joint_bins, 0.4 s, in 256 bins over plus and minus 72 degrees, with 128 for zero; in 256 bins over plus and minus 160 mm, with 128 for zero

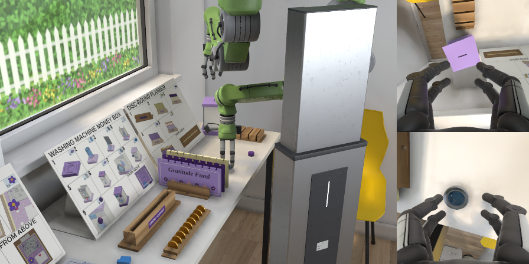R joints -64 -23 79 28 34 -101 121, 237 159 43, -5 1 -100, 90 -43 -5, 71, tips 18 -44 147, 18 43 147, -18 44 147, -18 -43 147. L joints -16 41 22 56 105 164 69, 623 46 274, 0 0 -100, -62 78 0, 47, tips 18 32 147, 18 -31 147, -18 -32 147, -18 32 147. Torso joints 779. Base. Camera -1209 865 812, 86 -35 -38, -38 -92 -1

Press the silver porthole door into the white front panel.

123 131 127 126 124 128 135 145 128 128 128 128 128 128 128 128 128 128 128 128 128 128 128 128 128 128 128 95 128 128 128 128 128 128 128 128 128 128 128 128 128 128 128 128
